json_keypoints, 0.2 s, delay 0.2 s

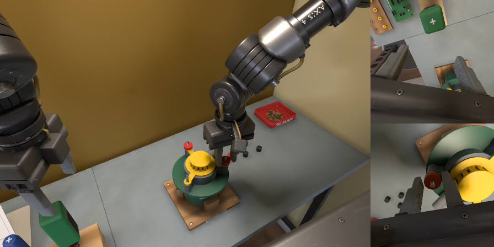R 410 -15 960, 0 0 -100, 11 99 0, 31. L 385 346 1094, 0 0 -100, 90 -43 0, 74. Camera 70 231 1432, 71 -29 -65, -41 -91 -4
{"right": {"points": [410.0, -15.4, 1079.8, 407.2, -40.5, 959.8, 413.0, 9.9, 959.8]}, "left": {"points": [385.5, 345.9, 1213.6, 427.7, 325.1, 1093.6, 343.0, 366.0, 1093.6]}}

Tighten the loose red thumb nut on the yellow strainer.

{"right": {"points": [410.1, -15.4, 1079.7, 401.3, -19.9, 959.7, 419.2, -11.0, 959.7]}, "left": {"points": [385.4, 345.8, 1213.8, 427.8, 325.2, 1093.8, 343.1, 366.0, 1093.7]}}
